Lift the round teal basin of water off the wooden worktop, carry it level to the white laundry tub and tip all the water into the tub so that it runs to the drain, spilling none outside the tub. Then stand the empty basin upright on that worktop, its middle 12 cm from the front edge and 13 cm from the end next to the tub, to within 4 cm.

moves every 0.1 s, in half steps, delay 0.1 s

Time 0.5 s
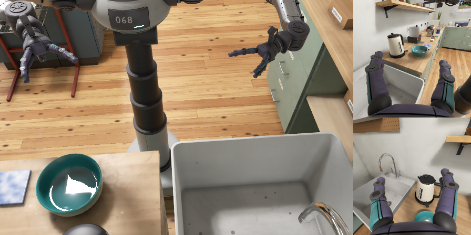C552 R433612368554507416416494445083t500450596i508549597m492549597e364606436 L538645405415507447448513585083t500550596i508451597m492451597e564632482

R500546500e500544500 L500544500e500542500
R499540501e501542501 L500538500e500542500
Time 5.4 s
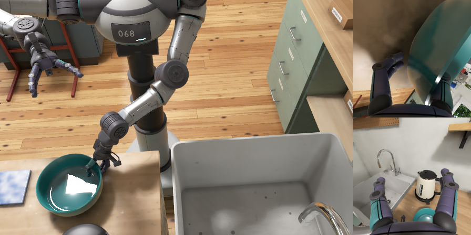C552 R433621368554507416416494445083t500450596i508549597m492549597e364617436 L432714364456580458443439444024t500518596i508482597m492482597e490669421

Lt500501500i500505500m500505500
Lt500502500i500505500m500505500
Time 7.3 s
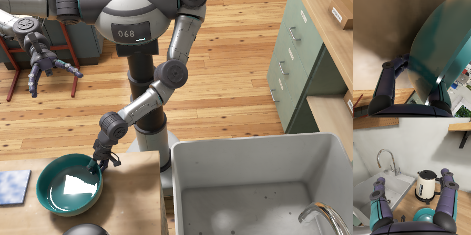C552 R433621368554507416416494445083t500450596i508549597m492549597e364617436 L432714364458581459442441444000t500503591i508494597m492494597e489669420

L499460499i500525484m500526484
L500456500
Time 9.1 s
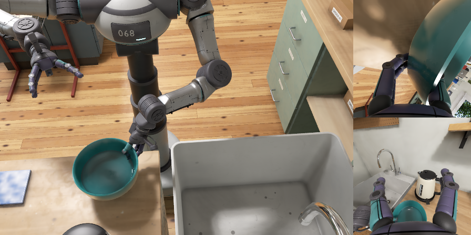C552 R433621368554507416416494445083t500450596i508549597m492549597e364616436 L461704372456580459439440448000t500502591i508493598m492493598e523674425

L598494529
L598494529497496503500
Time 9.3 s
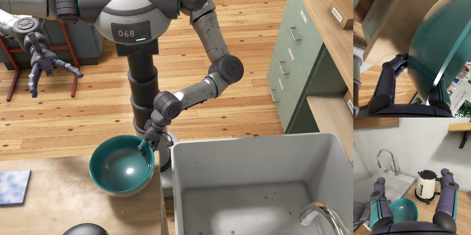C552 R433621368554507416416494445083t500450596i508549597m492549597e364616436 L472704375457580458439440448000t500502591i508493598m492493598e533673429

L599496528
L599496528497498503500e565476562
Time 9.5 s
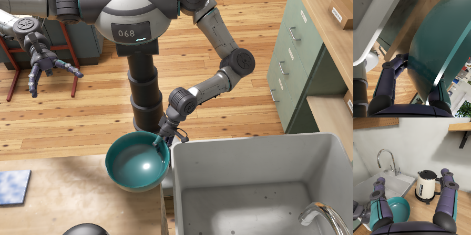C552 R433621368554507416416494445083t500450596i508549597m492549597e364616436 L482704378458580457440440448000t500502591i508493598m492493598e541671434

L599496528497498503500
L598496529497496503500
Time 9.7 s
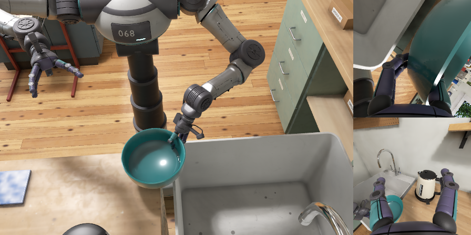C552 R433621368554507416416494445083t500450596i508549597m492549597e364616436 L493704381458580457440440447000t500502591i508493598m492493598e549668441

L598496529
L596496528497498503500
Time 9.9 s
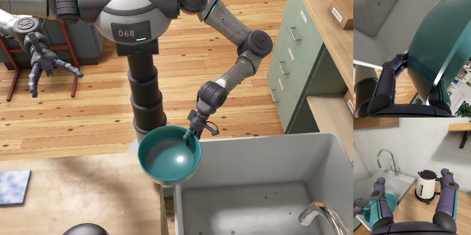C552 R433621368554507416416494445083t500450596i508549597m492549597e364616436 L506704385458580456441440446000t500502591i508493598m492493598e557661450

L596496528497496503500
L599496528
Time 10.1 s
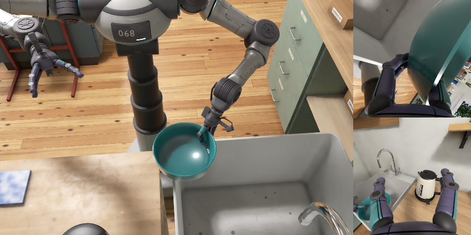C552 R433621368554507416416494445083t500450596i508549597m492549597e364616436 L514704387458580456441440446000t500502591i508493598m492493598e559659453

L600496529497498503500
L598494529497496503500
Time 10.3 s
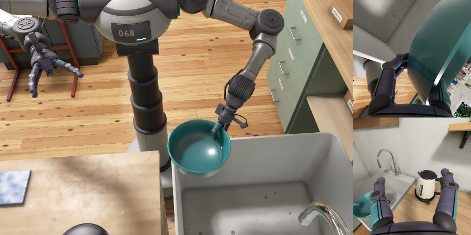C552 R433621368554507416416494445083t500450596i508549597m492549597e364616436 L525705389459580456442440445000t500502591i508493598m492493598e562654458

L596494528
L596496528496498502500
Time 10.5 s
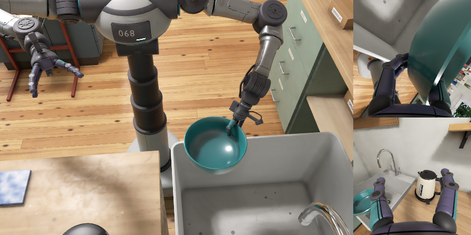C552 R433621368554507416416494445083t500450596i508549597m492549597e364616436 L538704393460580455443440444000t500502591i508493598m492493598e565647463

L595496530497498503500
L588494526497498503500
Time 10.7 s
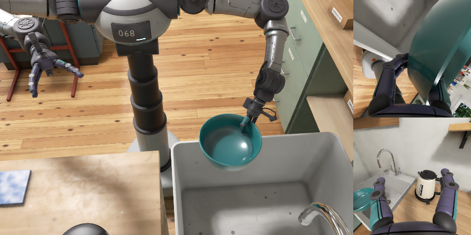C552 R433621368554507416416494445083t500450596i508549597m492549597e364616436 L546705395460580454443440444000t500502591i508493598m492493598e565646465

L577494522497498503500
L563494520
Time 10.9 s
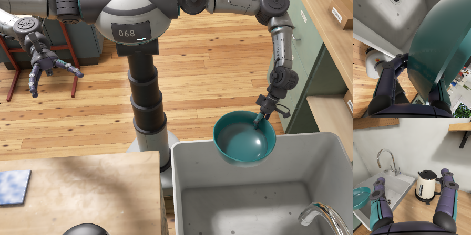C552 R433621368554507416416494445083t500450596i508549597m492549597e364616436 L559704398460580454444439443000t500502591i508493598m492493598e565644466

L549496515
L532496510496498502500
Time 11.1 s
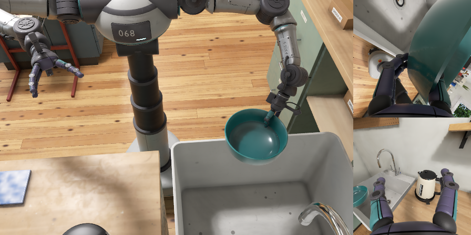C552 R433621368554507416416494445083t500450596i508549597m492549597e364616436 L564704400461580454445440443000t500502591i508493598m492493598e565644466

L519494506
L510494504
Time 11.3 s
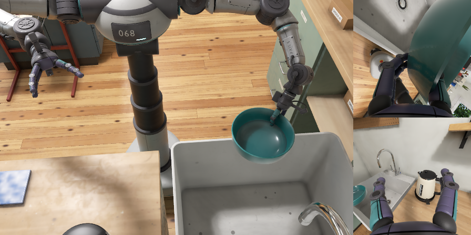C552 R433621368554507416416494445083t500450596i508549597m492549597e364616436 L568705401461579454445439443000t500502591i508493598m492493598e565644466

hold
hold
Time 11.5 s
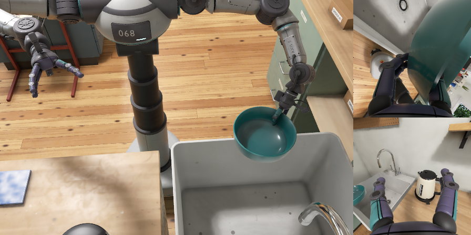C552 R433621368554507416416494445083t500450596i508549597m492549597e364616436 L569704401461579453445439443000t500502591i508493598m492493598e565644466

L497494500496500504500
hold
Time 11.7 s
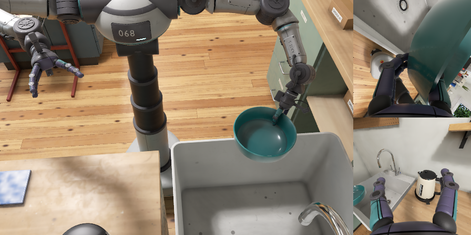C552 R433621368554507416416494445083t500450596i508549597m492549597e364616436 L569705401461579453445439443000t500502591i508493598m492493598e565644466

hold
hold
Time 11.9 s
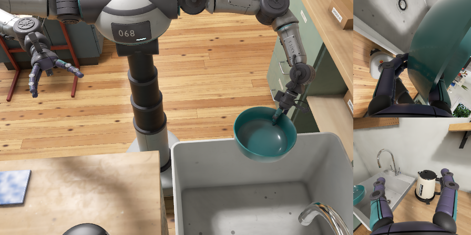C552 R433621368554507416416494445083t500450596i508549597m492549597e364616436 L569704401460579453445439443000t500502591i508493598m492493598e565644466

hold
hold
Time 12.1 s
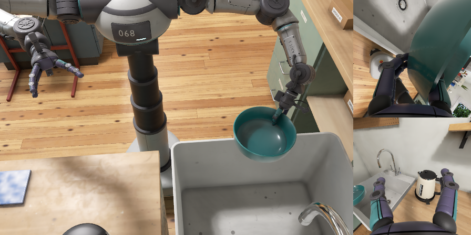C552 R433621368554507416416494445083t500450596i508549597m492549597e364616436 L569704401460579453445439443000t500502591i508493598m492493598e565644466

hold
hold
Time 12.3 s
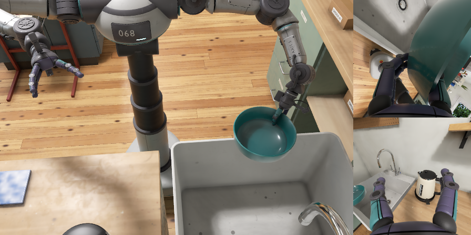C552 R433621368554507416416494445083t500450596i508549597m492549597e364616436 L569704401460579453445439443000t500502591i508493598m492493598e565644466

L500488500500500500500
L501482501503500497500
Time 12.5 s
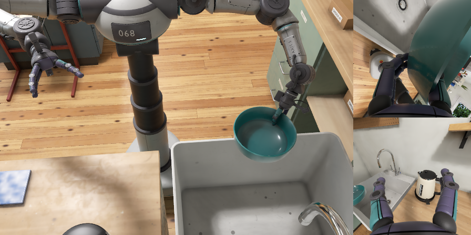C552 R433621368554507416416494445083t500450596i508549597m492549597e364616436 L569704401461579453445439443000t500502591i508493598m492493598e565644466

L501474501508502494500
L504468501515504489500
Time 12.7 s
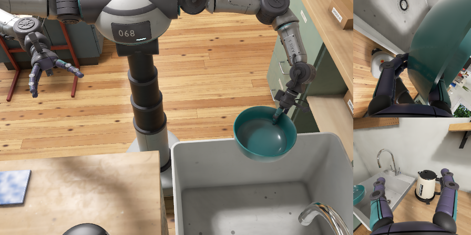C552 R433621368554507416416494445083t500450596i508549597m492549597e364616436 L569703401462581455444441442000t500502591i508493598m492493598e565643466

L507464498519506485500
L510462495523508481500
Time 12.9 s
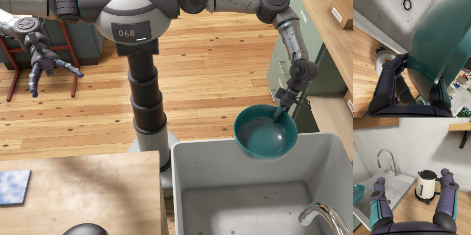C552 R433621368554507416416494445083t500450596i508549597m492549597e364616436 L569700402465585460441447439000t500502591i508493598m492493598e565642466

L511462488522510479500
L512464484522512479500
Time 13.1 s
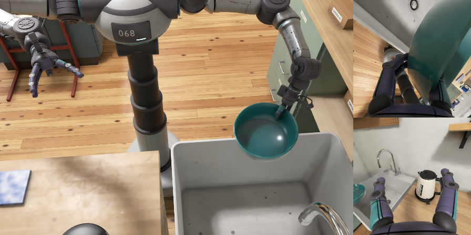C552 R433621368554507416416494445083t500450596i508549597m492549597e364616436 L571696401473592472434461436000t500502591i508493598m492493598e565643463

L510466480520514481500
L509470478520516481500
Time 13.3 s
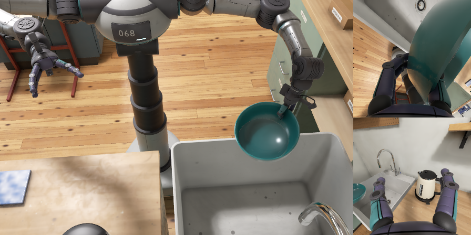C552 R433621368554507416416494445083t500450596i508549597m492549597e364616436 L572694400478595479429470436000t500503591i508493598m492493598e565644461

L506474476519516482500t500484488i500526483
L503476476515514484500
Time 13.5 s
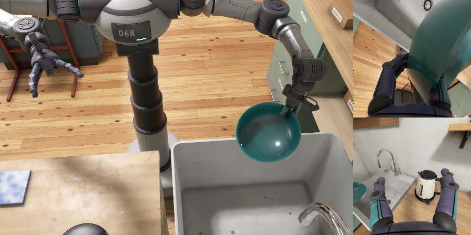C552 R433621368554507416416494445083t500450596i508549597m492549597e364616436 L573691397485598488424481438000t500503591i508493598m492493598e563646456

L502478474512514484500
L500478476512514484500
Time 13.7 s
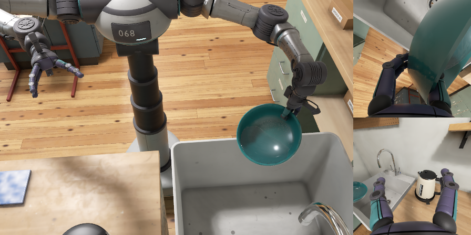C552 R433621368554507416416494445083t500450596i508549597m492549597e364616436 L574689395492600496419491441000t500503591i508493598m492493598e562647450

L499480475512516484500
L496480475512516484500
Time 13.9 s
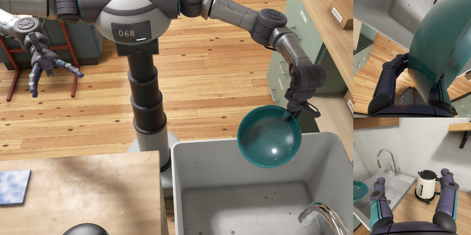C552 R433621368554507416416494445083t500450596i508549597m492549597e364616436 L574687392499600502416500445000t500503591i508493598m492494598e560647445

L495482473511516483500
L492482473511516483500
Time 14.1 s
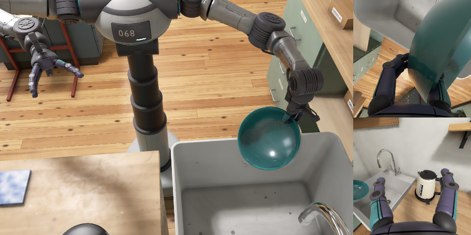C552 R433621368554507416416494445083t500450596i508549597m492549597e364616436 L574686389506600507413509451000t500503592i508494598m492494598e557647440

L489482474511516483500
L487482472509514481500
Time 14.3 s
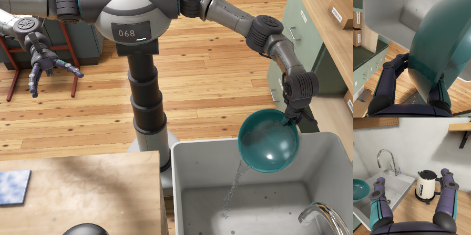C552 R433621368554507416416494445083t500450596i508549597m492549597e364616436 L574684386514598511412518457000t500503592i508494598m492494598e555646436

L485482472509514481500
L483482474509516481500
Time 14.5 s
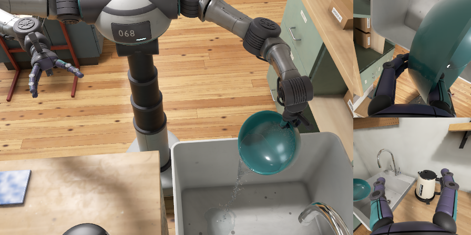C552 R433621368554507416416494445083t500450596i508549597m492549597e364616436 L573683383523596514411526462000t500503592i508494597m492494598e552645432

L482484475508516480500
L478486477508514480500t500482486i500524484m500524484
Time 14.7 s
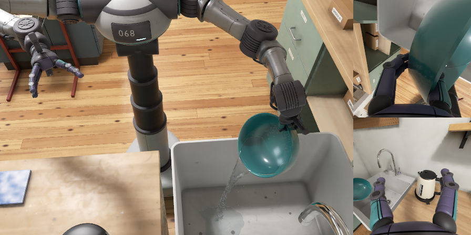C552 R433621368554507416416494445083t500450596i508549597m492549597e364616436 L571682381531594516412535469000t500503592i508494597m492495598e549644429

L475486477508514480500
L474484479508514480500
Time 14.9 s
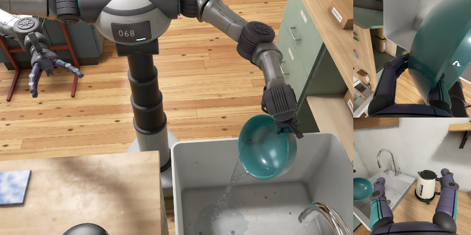C552 R433621368554507416416494445083t500450596i508549597m492549597e364616436 L569680378540590517413543475000t500504592i508495597m492495598e547644426

L472484480507514477500
L469486480506514476500
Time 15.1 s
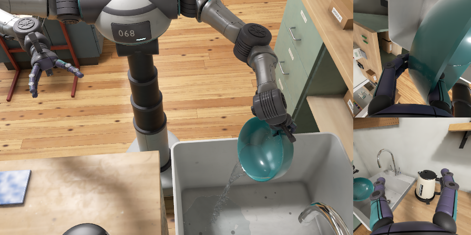C552 R433621368554507416416494445083t500450596i508549597m492549597e364616436 L566679376548586517416551481000t500504592i508495597m492495598e544644424

L465486482506512476500
L458486484506512473500i500523485m500523485
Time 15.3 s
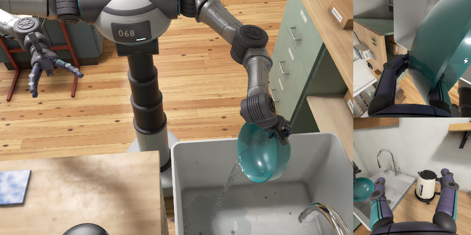C552 R433621368554507416416494445083t500450596i508549597m492549597e364616436 L564678373557580517421559487000t500504592i508495597m492495598e542644422

L454486485506512470500
L451486485507510469500
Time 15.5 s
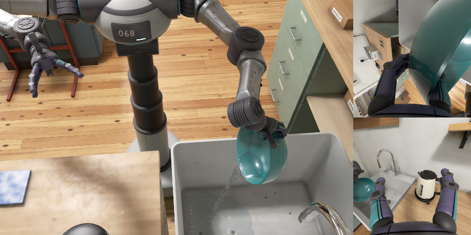C552 R433621368554507416416494445083t500450596i508549597m492549597e364616436 L558676371568571515429570493000t500504592i508495597m492496597e538644419

L448486488508508467500
L447488490507506466500t500480484i500522486m500521486
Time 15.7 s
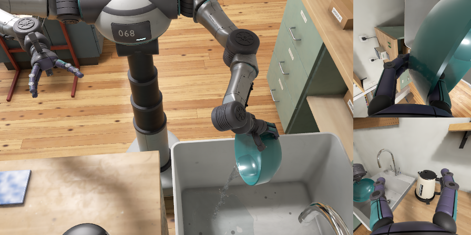C552 R433621368554507416416494445083t500450596i508549597m492549597e364616436 L555675370575565514435576496000t500504592i508496597m492496597e536644418

L452492494507504469500e454492477
L459496495506500473500e452484481
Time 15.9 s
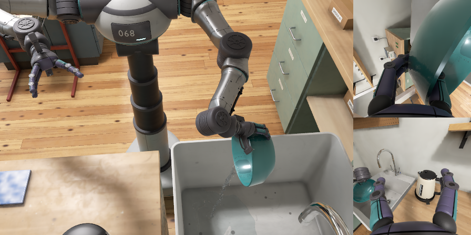C552 R433621368554507416416494445083t500450596i508549597m492549597e364616436 L549674369583554514446584500000t500504592i508496597m492496597e531645415

L471496496503500481500e462488485
L483496498502500489500e477494493
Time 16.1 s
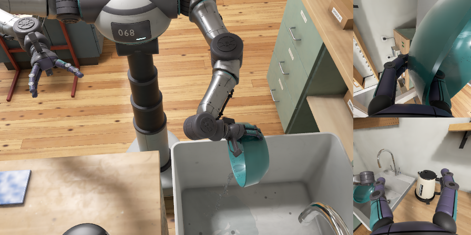C552 R433621368554507416416494445083t500450596i508549597m492549597e364616436 L545674368588544515455589502000t500504592i508496597m492496597e526643413

L492496500
Lt500482487
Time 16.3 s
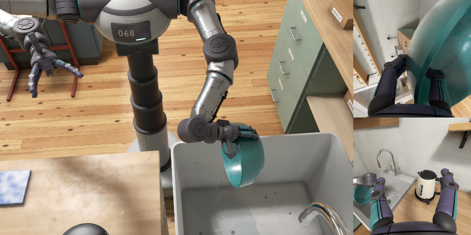C552 R433621368554507416416494445083t500450596i508549597m492549597e364616436 L543673368591540515460591503000t500503591i508496597m492496597e522642412

hold
hold
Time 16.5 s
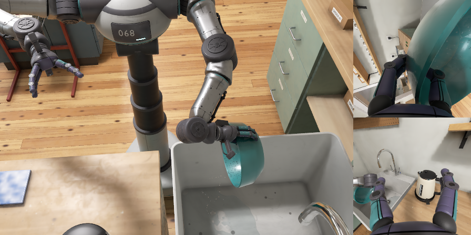C552 R433621368554507416416494445083t500450596i508549597m492549597e364616436 L542674368591540515460591503000t500503591i508496597m492496597e522642412

hold
L499496501499500499500
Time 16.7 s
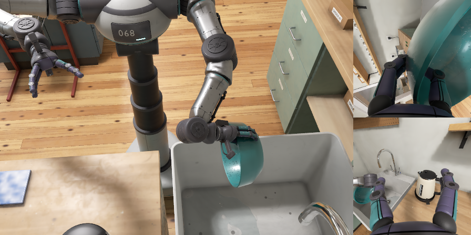C552 R433621368554507416416494445083t500450596i508549597m492549597e364616436 L542674368591540515460591503000t500503591i508496597m492496597e522643412

Lt500481486m500520487
L500498500500500500500
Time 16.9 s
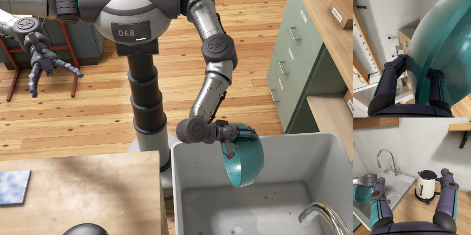C552 R433621368554507416416494445083t500450596i508549597m492549597e364616436 L542674368591539515460592503000t500503591i508496597m492496597e522643412

L500498500
hold
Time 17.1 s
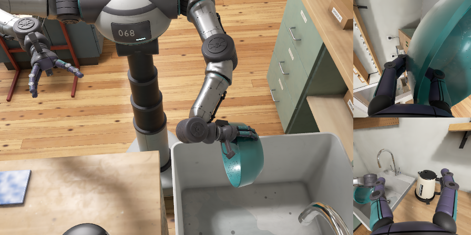C552 R433621368554507416416494445083t500450596i508549597m492549597e364616436 L542674368591539515460592502000t500503591i508496597m492496597e522643412

hold
hold
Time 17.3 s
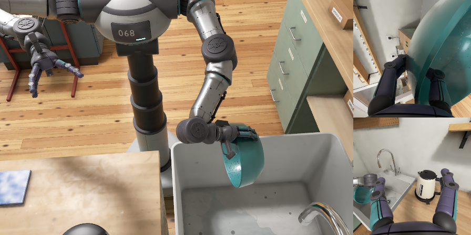C552 R433621368554507416416494445083t500450596i508549597m492549597e364616436 L542674368591539515460592503000t500503591i508496597m492496597e522643412

hold
L500498503
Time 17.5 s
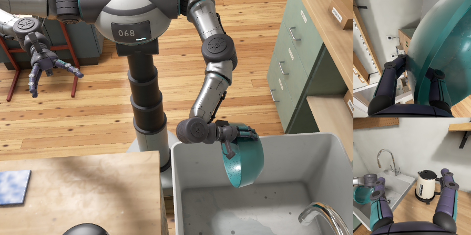C552 R433621368554507416416494445083t500450596i508549597m492549597e364616436 L542674368591539515460592503000t500503591i508496597m492496597e522643412

hold
hold
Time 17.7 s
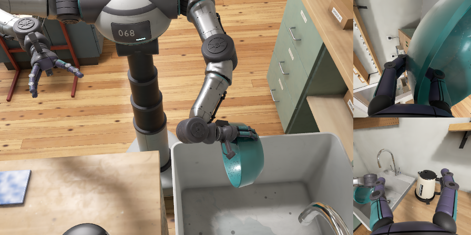C552 R433621368554507416416494445083t500450596i508549597m492549597e364616436 L543674368591539515460592503000t500503591i508496597m492496597e523643412

hold
L503498503500500506500
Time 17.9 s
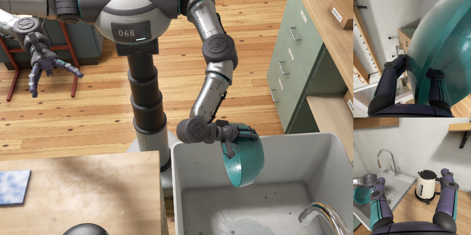C552 R433621368554507416416494445083t500450596i508549597m492549597e364616436 L543674368591539515460592503000t500503591i508496597m492496597e523643412

L507498504498500511500
L517500505497498521500e523478505
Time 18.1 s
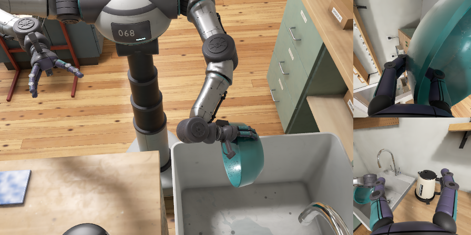C552 R433621368554507416416494445083t500450596i508549597m492549597e364616436 L543674368590540515459591503000t500503591i508496597m492496597e523642412

L523502505496498531500e532474510
L529506507493494540500e540478515
